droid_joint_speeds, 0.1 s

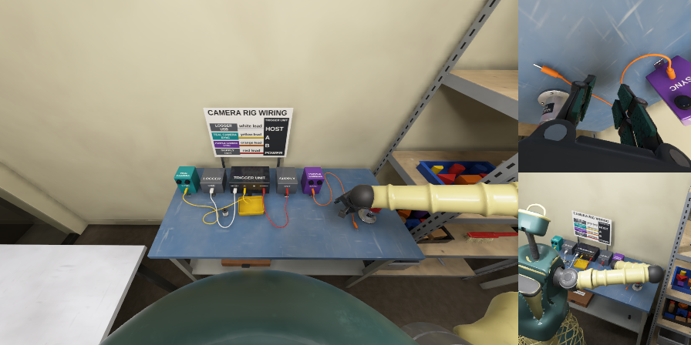R joints 119 69 29 130 -138 -57 -40, 596 -401 90, 44 -15 -88, 81 50 32, 40. Torso joints 736. Base. Camera 131 -1 786, 70 0 -72, 0 -100 0

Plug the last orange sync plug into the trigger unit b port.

[0.26, 0.11, -0.32, 0.04, -0.06, 0.11, -1.29, 0.64, 0.007, 0.000, 0.000, 0.00]
